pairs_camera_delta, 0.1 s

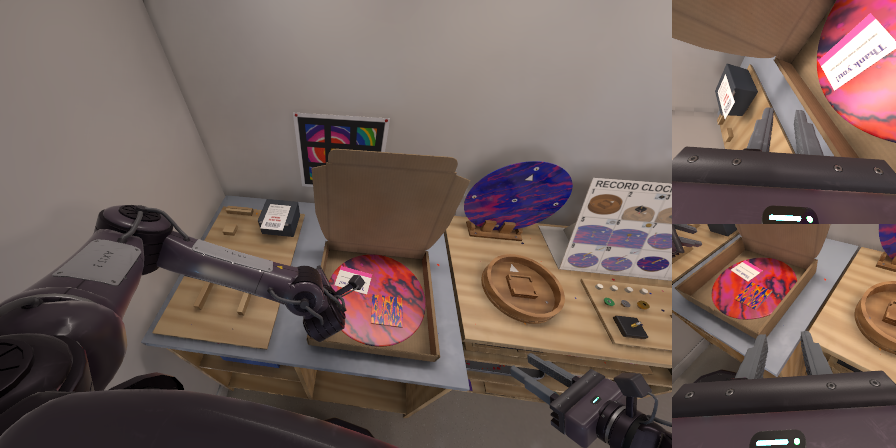R 368 277 525, -38 -17 91, 88 -35 30, 38. L -41 140 731, -9 -21 97, 43 87 23, 24. Base. Head 17 49. Camera 1580, 0 -66 -75

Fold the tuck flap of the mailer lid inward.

R: position x=-1 y=+0 z=+0 rotation rx=+0.0 ry=+0.1 rz=-0.1 | L: position x=+0 y=+0 z=+0 rotation rx=+0.0 ry=+0.0 rz=+0.0 | base forward=+13 left=-31 turn_left=+4.9
